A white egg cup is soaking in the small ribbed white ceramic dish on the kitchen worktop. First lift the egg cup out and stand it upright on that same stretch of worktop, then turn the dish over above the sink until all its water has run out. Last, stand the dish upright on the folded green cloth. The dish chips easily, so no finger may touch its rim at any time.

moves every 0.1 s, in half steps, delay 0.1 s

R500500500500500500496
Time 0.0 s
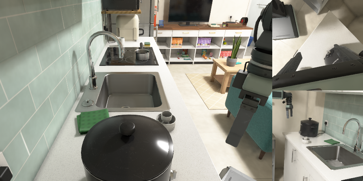C528 R565575336490600499439493421110e592508351

R497500508498504498500
R491500517495510495493
R482500531487518492500
R475498548482526489500
R471496562478534486496
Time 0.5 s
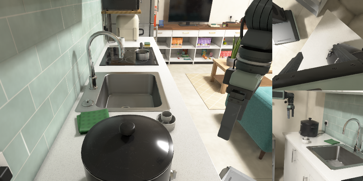C528 R562575342495600493431491428103e588508356

R468492567475538483493
R467488569474538485500
R467484571474538487496
R467480571472538487500
R467476573472538487496
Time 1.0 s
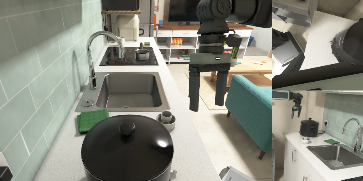C528 R553572360502595469409488460092e577508384

R466474577472538489500
R467470580471538491497
R469466582471536493500
R471462584470536495496
R472460588470536495500
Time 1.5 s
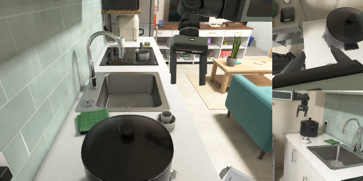C528 R544563384493581442400492501081e573508421

R475456593470536497497
R479454592470534499500
R482454588472530499496
R487462575478524500500
R492474554484518499500
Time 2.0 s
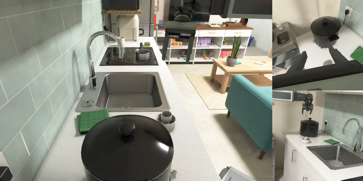C528 R538552407476565428405498530074e577508445

R497484528492510501500
R498494510
R500498502500500500500
hold
R500500498
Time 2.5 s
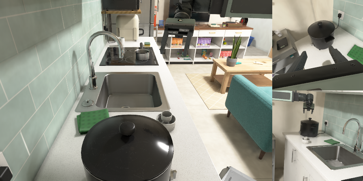C528 R538549412471560426407500536074e580508453

R500504498
R500510500e500510500
R500520500e500522500
R500530500e500532500
R500538500e500538500
